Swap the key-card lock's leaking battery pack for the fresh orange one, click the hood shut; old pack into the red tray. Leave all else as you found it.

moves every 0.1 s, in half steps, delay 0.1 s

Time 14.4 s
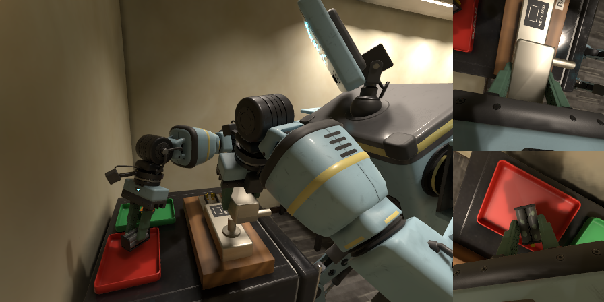C516 R449589362482594471414500552031e514543432 L510560355487592537595500532049e564548288

hold
R500508500
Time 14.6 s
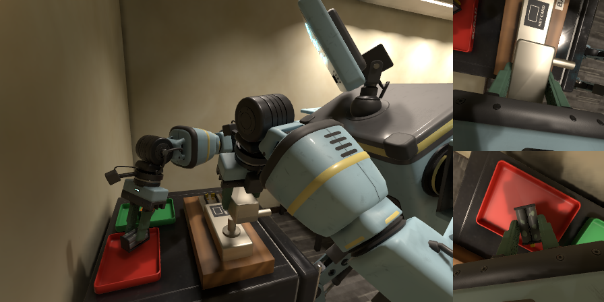C516 R449590362482594471414500552031e514543432 L510560355487592537595500532049e564548288

R500518500
R500524500
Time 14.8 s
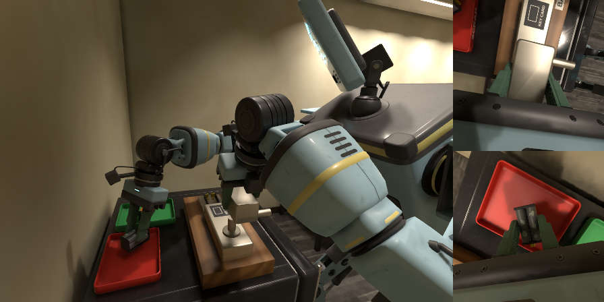C516 R449591362482594471414500552031e514543432 L510560355487592537595500532049e564548288

R500522500
R500520500
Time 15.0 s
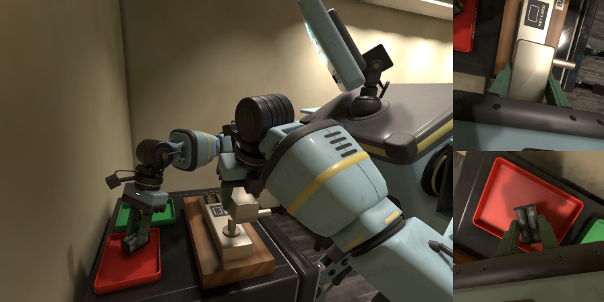C516 R449593362482594471414500552031e514544431 L510560355487592537595500532049e564548288

R500518500500500500527
R500512500
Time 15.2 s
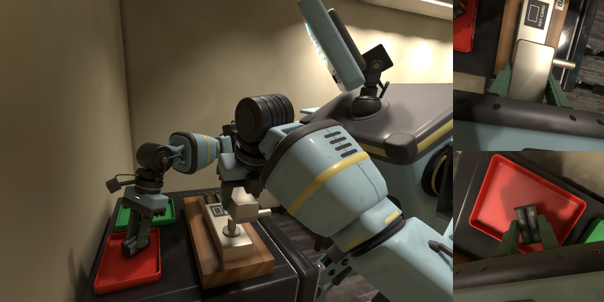C516 R449596362482594471414500552031e514546431 L510560355487592537595500532049e564548288

hold
hold
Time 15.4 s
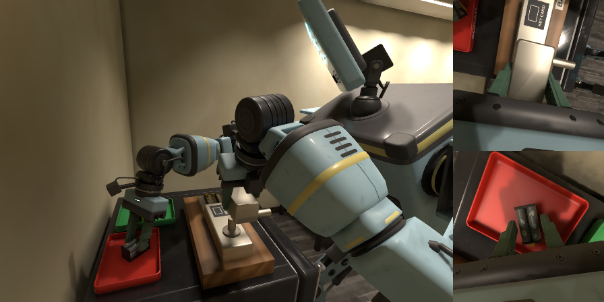C516 R449597362482594471414500552047e515546431 L510560355487592537595500532049e564548288

hold
hold
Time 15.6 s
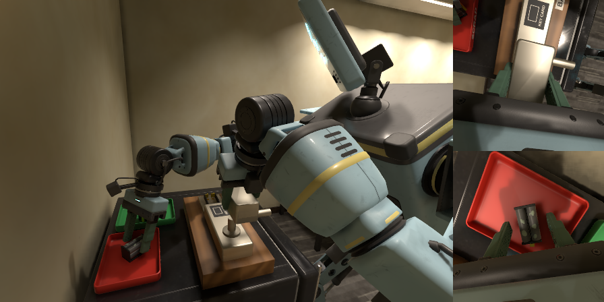C516 R449597362482594471414500552058e515546431 L510560355487592537595500532049e564548288

R503480503
R503458508
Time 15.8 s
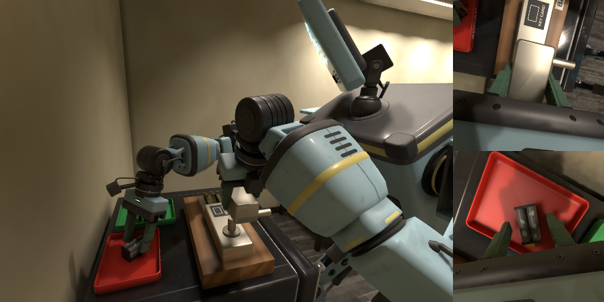C516 R449596362483594471414500552058e515546431 L510560355487592537595500532049e564548288

R504434517500498500500
R504424528500496500500
